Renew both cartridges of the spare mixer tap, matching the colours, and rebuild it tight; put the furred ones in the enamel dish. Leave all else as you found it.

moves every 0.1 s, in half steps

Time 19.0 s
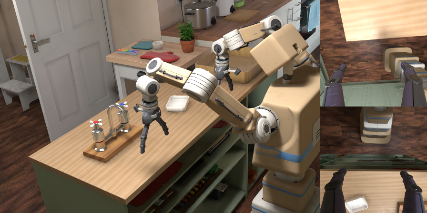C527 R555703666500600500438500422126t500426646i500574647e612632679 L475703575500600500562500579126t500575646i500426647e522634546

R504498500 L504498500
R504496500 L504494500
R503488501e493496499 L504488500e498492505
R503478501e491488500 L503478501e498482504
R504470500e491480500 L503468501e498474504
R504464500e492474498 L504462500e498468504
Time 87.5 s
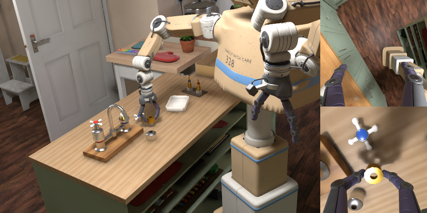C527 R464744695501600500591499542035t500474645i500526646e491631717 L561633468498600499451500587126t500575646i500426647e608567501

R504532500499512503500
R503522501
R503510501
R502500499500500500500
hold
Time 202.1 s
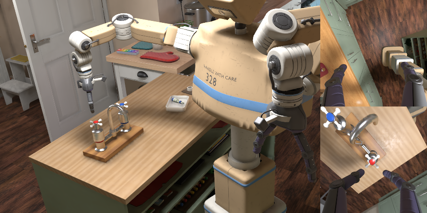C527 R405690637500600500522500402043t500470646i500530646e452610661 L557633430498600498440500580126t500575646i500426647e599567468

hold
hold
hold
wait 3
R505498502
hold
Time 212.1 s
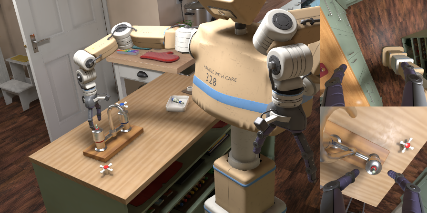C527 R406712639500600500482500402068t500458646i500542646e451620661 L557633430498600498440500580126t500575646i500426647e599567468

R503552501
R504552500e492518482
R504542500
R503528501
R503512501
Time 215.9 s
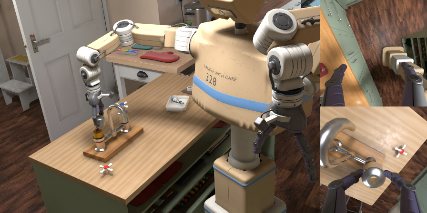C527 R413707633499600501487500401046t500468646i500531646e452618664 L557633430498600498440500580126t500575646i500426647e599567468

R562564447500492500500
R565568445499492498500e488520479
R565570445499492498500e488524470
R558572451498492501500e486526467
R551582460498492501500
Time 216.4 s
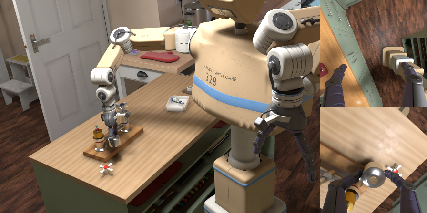C527 R429727619500600501494501400046t500468646i500531646e450624658 L557633430498600498440500580126t500575646i500426647e599566468

R538590469498492501500
R524586482497492499500
R512568493498494501500
R506550499500496500500
R503532501
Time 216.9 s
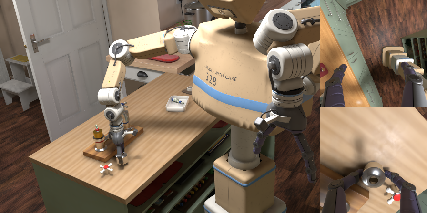C527 R433747615500600501500501400046t500468646i500531646e448635649 L557633430498600498440500580126t500575646i500426647e599566468

R503522501
R503510501
hold
R501498502
hold
Rt500510498i500485497
Rt500504499i500495499
Rt500499500i500501500
Rt500497500i500503500
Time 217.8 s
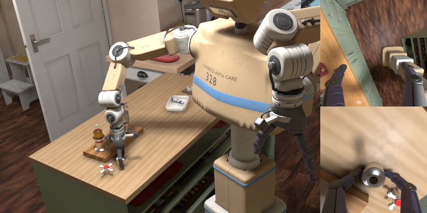C527 R433749615500600500500500400049t500467646i500533646e448637648 L557633430498600499440500580126t500575646i500426647e599566468

Rt500495500i500504500
Rt500493500i500507500
Rt500495500i500505500
hold
R503496501
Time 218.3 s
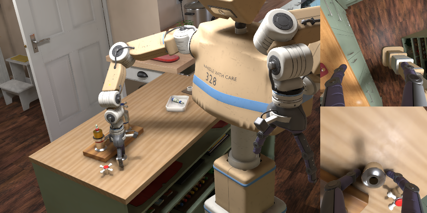C527 R433749615500600500500500400061t500460646i500538646e448637648 L557633430498600498440500580126t500575646i500426647e599566468

R503484501
R501468502
R498448501498510501500
R498436504500524500500
R487434514500546500500e502466524
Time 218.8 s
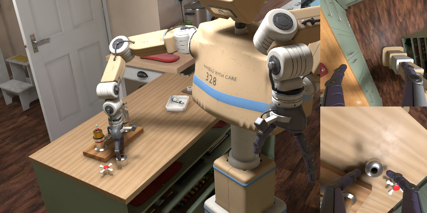C527 R433738616500600500488500401062t500460646i500539646e448632653 L557633430498600499440500580126t500575646i500426647e599566468

R474440524500564500500e504470523
R462442535500578500500e509476527
R455442542500586500500e510476526
R452442545500590500500
R454442544500588500500
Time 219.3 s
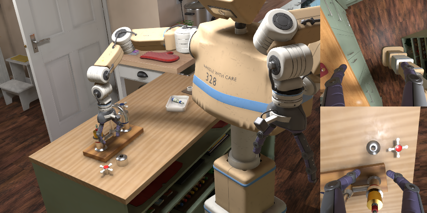C527 R421723625500600500423499436062t500460646i500539646e451625661 L557633430498600498440500580126t500575646i500426647e599567468

R454440544500588500500
R454442544502586499500
R452442545502588499500
R456446541500582500500
R468456532501564502500e494482490 Le493502499
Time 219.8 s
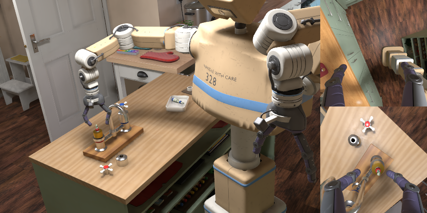C527 R409708637500600499400500508062t500460646i500539646e452621663 L557633430498600498440500580126t500575646i500426647e599567468

R480470521501542502500e496480489
R492484509503520501500
R499492503
R502496499500500500500
hold
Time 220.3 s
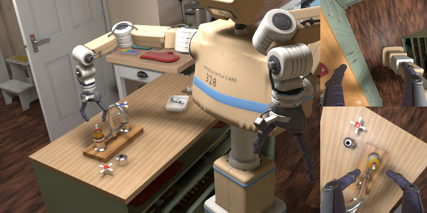C527 R406706639500600500402500521062t500460646i500539646e451619662 L557633430498600498440500580126t500575646i500426647e598567468

hold
R504508500i500499500
R504522500t500504500i500494500
R503536501t500503500i500498500
R503546501t500505500i500493500
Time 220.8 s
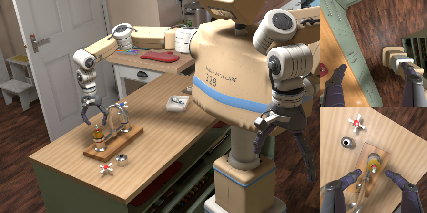C527 R406712639500600500402500521056t500463646i500536646e451621661 L557633430498600498440500580126t500575646i500426647e599567468

R503552501t500500501i500501500
R504552500t500499500
R504540500
R503530501
R503512501
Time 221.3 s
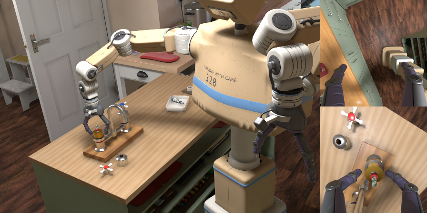C527 R406724639500600500402500521057t500463646i500536646e450626658 L557633430498600498440500580126t500575646i500426647e599567468

hold
hold
hold
Rt500505500i500495500
hold
Rt500505500
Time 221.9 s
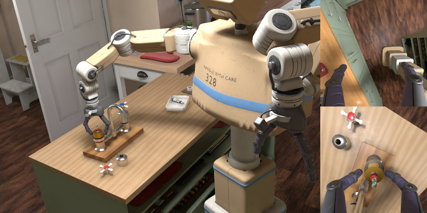C527 R406724639500600500402500521050t500466646i500533646e450627658 L557633430498600498440500580126t500575646i500426647e599567468

Rt500504500i500495500
Rt500504500i500495500
Rt500504500
Rt500504500i500499500
Rt500504500i500501500
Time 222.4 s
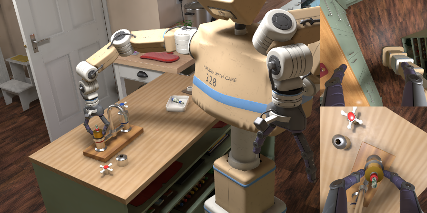C527 R406724639500600500402500521040t500472646i500529647e450627658 L557633430498600498440500580126t500575646i500426647e599567468

R504498500t500501500
Rt500513496i500478493
Rt500528488i500457480
Rt500537480i500446466
R502496499500484500500i500448468
R502496499501456502500t500537480i500447467
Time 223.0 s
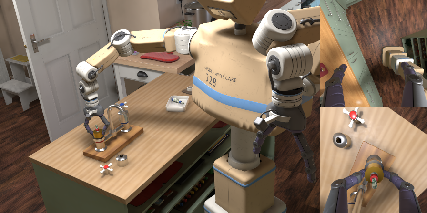C527 R406724639500600500401500513034t500476645i500527646e450627658 L557633430498600498440500580126t500575646i500426647e599567468

R502494499501426502500
R502494499500402500500e496486489
R502494499500392500500
R503494498500388500500
R503494498500388500500e496498493
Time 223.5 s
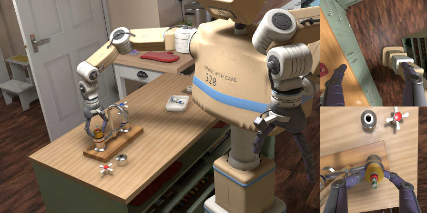C527 R406724639500600500430500429034t500476645i500527646e449624657 L557633430499600498440500580126t500575646i500426647e599567468

R503494498500386500500
R505494497500384500500e497502495
R505494497500382500500
R505496497500384500500e497506495
R505494497502386499500
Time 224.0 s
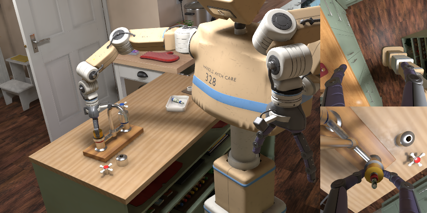C527 R406724639500600500527500404034t500475645i500526646e449624657 L557633430498600498440500580126t500575646i500426647e599567468

R506494499502388499500
R506496499500386500500e497502495
R508494498500384500500
R509494500500384500500e499504498
R507496501500384500500e501506497
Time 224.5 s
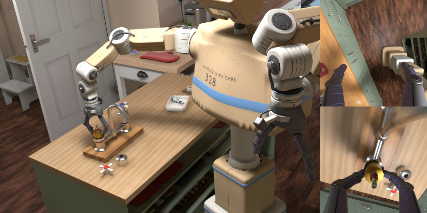C527 R406724639500600500597500476034t500475645i500526646e449624657 L557633430498600498440500580126t500575646i500426647e599567468

R507496501500386500500
R507494501501386502500
R507494501501386502500e499500498
R507496501502384499500
R505496502502384499500e498506492
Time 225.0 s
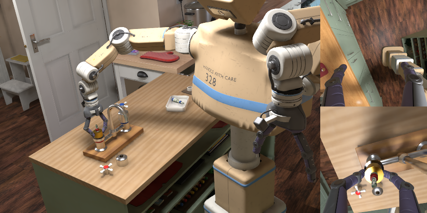C527 R406724638500600500570500571034t500475645i500526646e449624657 L557633430498600498440500580126t500575646i500426647e599567468

R505494502500384500500
R506494503500386500500e500506500
R505496502500394500500
R504496502500410500500
R504494502500440500500
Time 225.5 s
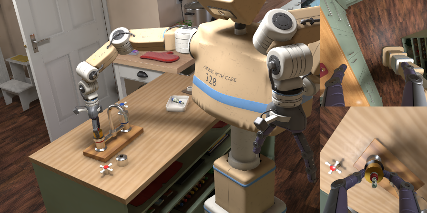C527 R406724638500600500486500599034t500475645i500526646e449624657 L557633430498600498440500580126t500575646i500426647e599567468

R504496502500470500500
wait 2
Rt500529487i500458478
Rt500510497i500484496
Rt500499500i500501500
Rt500497500i500503500
Rt500497500i500504500
hold
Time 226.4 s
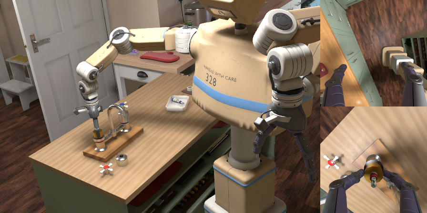C527 R406724639500600500479500598041t500471645i500529646e449624657 L557633430498600498440500580126t500575646i500426647e599567468

hold
hold
R503496498500504500500
R503496498500528500500
R503496501501558502500t500499500
R503496501501586502500t500498500
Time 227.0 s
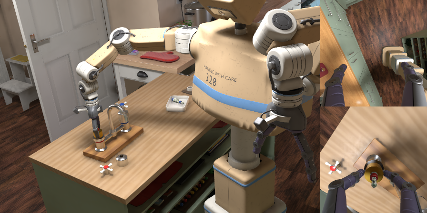C527 R406724639500600500500500600044t500470645i500531646e449624657 L557633430498600498440500580126t500575646i500426647e599567468

R503496501498604501500t500498501i500501501
R503496501498612501500t500498501
R503496501500616500500
R503498498500614500500
R504498500500614500500
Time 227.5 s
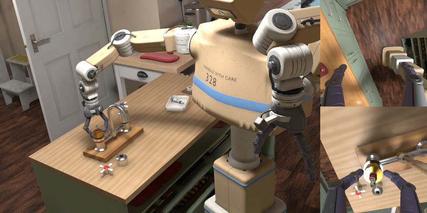C527 R406724639500600500584500554047t500468646i500532647e450627658 L557633430498600498440500580126t500575646i500426647e599567468

R503496501500614500500
R503496501500616500500
R504496500500616500500
R504496500500614500500e500504496
R503496501500614500500
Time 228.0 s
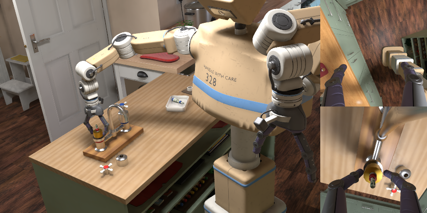C527 R406724639500600500588500453047t500468646i500532647e450630659 L557633430498600498440500580126t500575646i500426647e599567468

R502496499500614500500
R504498500500616500500
R504498500500614500500
R503496501500616500500
R503496501498614501500
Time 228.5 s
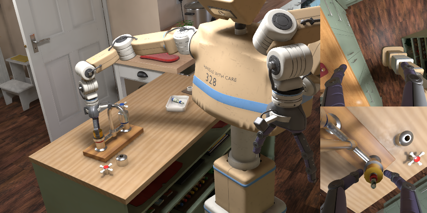C527 R406724639500600500504500400047t500468646i500532647e451632659 L557633430498600498440500580126t500575646i500426647e599567468

R504498500500614500500
R504498500500616500500
R504496500500616500500
R502496499500616500500e502502495
R503496501500612500500
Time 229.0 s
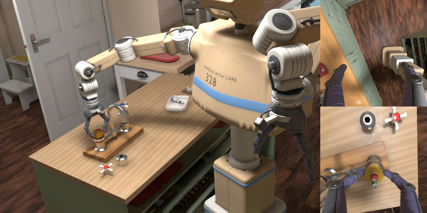C527 R406724639500600500415500447047t500468646i500532647e451635659 L557633430498600498440500580126t500575646i500426647e599567468

R502496499501610502500
R504498500500596500500
R504498500500576500500
R503496501500544500500
hold
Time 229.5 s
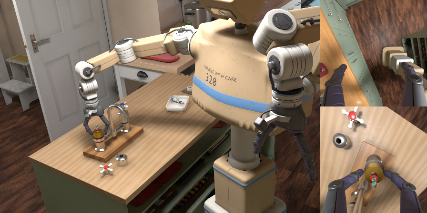C527 R406724639500600500402500520047t500468646i500532647e451636659 L557633430498600498440500580126t500575646i500426647e599567468

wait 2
Rt500505500i500494500
hold
Rt500505500i500494500
Rt500502500i500500499
Rt500515495i500477492
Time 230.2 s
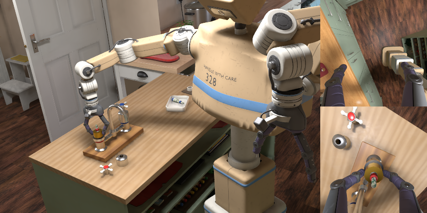C527 R406724639500600500402500521040t500472646i500528647e451636659 L557633430498600498440500580126t500575646i500426647e599567468

Rt500529488i500458479
Rt500539479i500446465
R504496500t500538480i500447466
R504496500501484502500t500538480
R504494500500458500500
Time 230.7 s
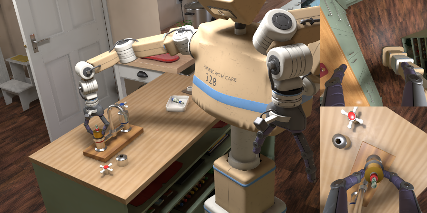C527 R406724639500600500401500517035t500475645i500526646e452636659 L557633430498600498440500580126t500575646i500426647e599567468

R504494500500428500500
R504494500500404500500
R504494500500388500500
R503494498500386500500
R503494498500388500500
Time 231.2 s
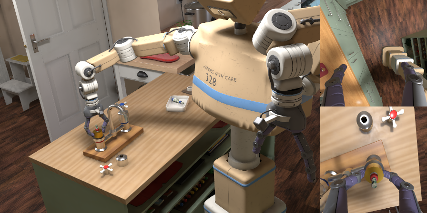C527 R406724639500600500423500436035t500475645i500526646e451635659 L557633430498600498440500580126t500575646i500426647e599567468

R503494498500388500500e493486492
R503494498500386500500
R506494499500384500500
R506494499500384500500
R506494499500386500500
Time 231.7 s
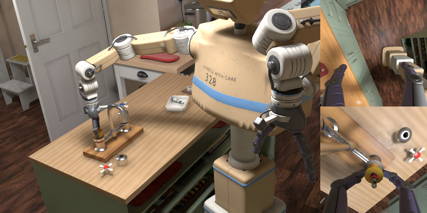C527 R406724639500600500517500401035t500475645i500526646e451632659 L556633430499600498440500580126t500575646i500426647e599567468

R506494499500386500500
R506494499501384502500
R506494499503386501500
R506494499502386499500
R506494499500384500500
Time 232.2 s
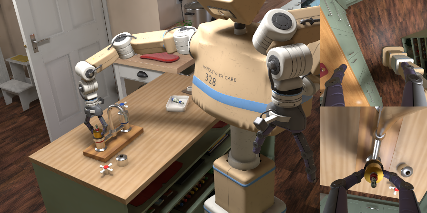C527 R406724639500600500594500465035t500474645i500526646e450630659 L557633430498600498440500580126t500575646i500426647e599567468

R507494501500386500500e493486492
R507494501500386500500
R505494502501386502500
R505496502501384502500
R505496502500386500500
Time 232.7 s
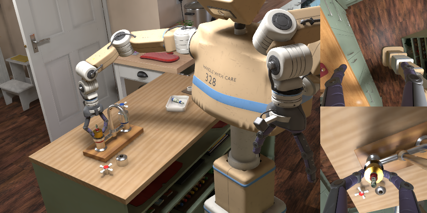C527 R406724638500600500577500564035t500474645i500526646e450627659 L557633430498600498440500580126t500575646i500426647e599567468

R505494502500384500500
R505494502500386500500
R505494502501394502500
R505494502501410502500
R505494502500440500500
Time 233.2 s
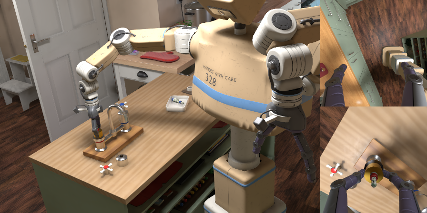C527 R406724639500600500492500600035t500475645i500526646e449625658 L557633430498600498440500580126t500575646i500426647e599567468

R504496500500472500500
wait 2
R504494502500500500500t500529487i500457478
Rt500511497i500484496
Rt500499500i500501500
R504496500t500497500i500503500
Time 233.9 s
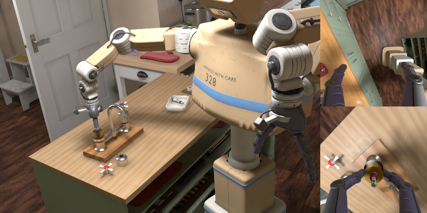C527 R406723639500600500479500598037t500473645i500527646e449624658 L557633430498600498440500580126t500575646i500426647e599567468

R504496500t500497500i500504500
hold
hold
hold
R502498499500504500500t500499500i500501500
R503496501500528500500t500498500e496500493
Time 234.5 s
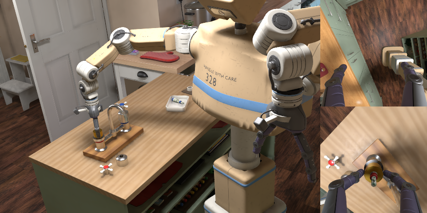C527 R406723639500600500480500598044t500470645i500531646e449625658 L557633430498600498440500580126t500575646i500426647e599567468

R503496501500558500500i500501500
R503496501500588500500i500501500
R503498501500606500500
R504496500500614500500
R504496500500614500500
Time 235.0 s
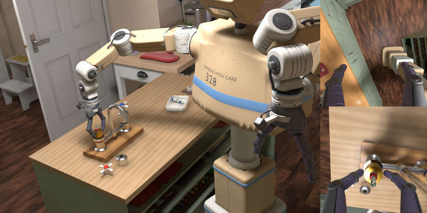C527 R406723639500600500556500583047t500468645i500531646e450626658 L557633430498600498440500580126t500575646i500426647e599567468

R504498500500614500500
R503498501500614500500
R503496501500614500500e497504495
R503496501500614500500
R503496498500614500500
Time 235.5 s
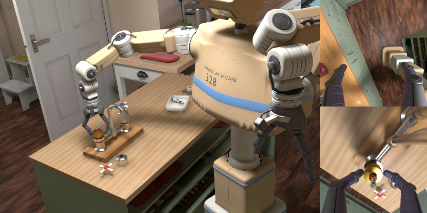C527 R406723639500600500600500493047t500468645i500532646e450628659 L557633430498600499440500580126t500575646i500426647e599567468

R504496500500614500500
R503496501500616500500
R503498501500616500500
R502498499500614500500
R504496500500612500500
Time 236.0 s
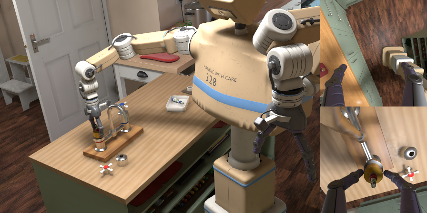C527 R406723639500600500545500411047t500468645i500532646e451631659 L557633430498600498440500580126t500575646i500426647e599567468

R504496500500614500500
R504496500500616500500
R503496501500616500500
R503496501500614500500e499504494
R503498501500612500500
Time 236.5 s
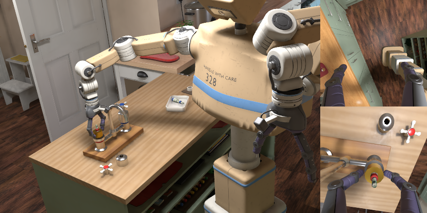C527 R406723639500600500445500416047t500468645i500532646e451634659 L557633430498600498440500580126t500575646i500426647e599567468

R503496498500616500500
R503496498500614500500
R503496501501612502500
R504498500501598502500
R504498500498576501500
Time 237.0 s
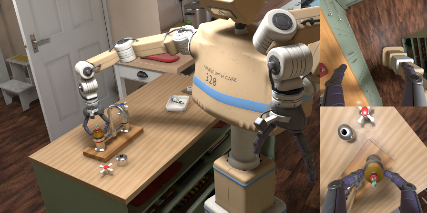C527 R406723639500600501400500501047t500468645i500532646e451636659 L557633430498600498440500580126t500575646i500426647e599567468

R504496500498544501500
R503496501500516500500
hold
hold
Rt500504500i500495500
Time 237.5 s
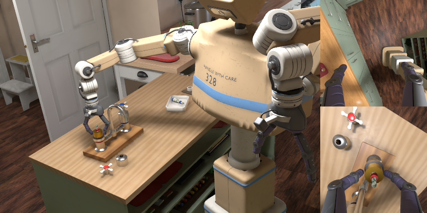C527 R406723639500600500402500521047t500468645i500531646e452636659 L557633430498600498440500580126t500575646i500426647e599567468

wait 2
Rt500504501i500501500
Rt500505499i500490498
Rt500520493i500468488
Rt500533484i500451473
Rt500537481i500447467
R504496500500496500500t500538480i500447466
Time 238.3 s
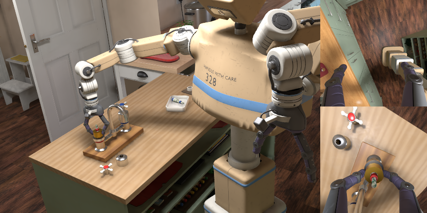C527 R406723639500600500402500521036t500474645i500527646e452636659 L557633430498600498440500580126t500575646i500426647e599567468

R503496501500472500500
R503496501500442500500t500537481
R503496501500414500500t500535483i500449470
R503496501500394500500t500534484i500451472e498484497
R503496501500386500500t500535482i500449469
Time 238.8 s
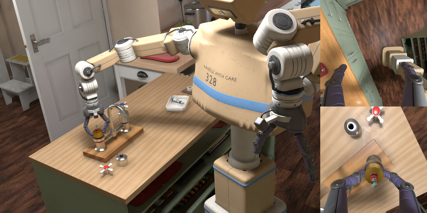C527 R406723639500600500407500463035t500475645i500527646e451635659 L557633430498600498440500580126t500575646i500426647e599567468

R503494501500386500500t500537481i500447467
R504496500500388500500
R504496500500386500500
R503494498500384500500
R503496498500388500500
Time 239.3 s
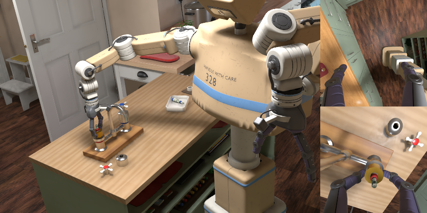C527 R406723639500600500485500401035t500475645i500527646e451632659 L557633430499600498440500580126t500575646i500426647e599567468

R503496498501384502500
R503494498501386502500
R503496498500386500500
R505496497500384500500
R506496499500388500500
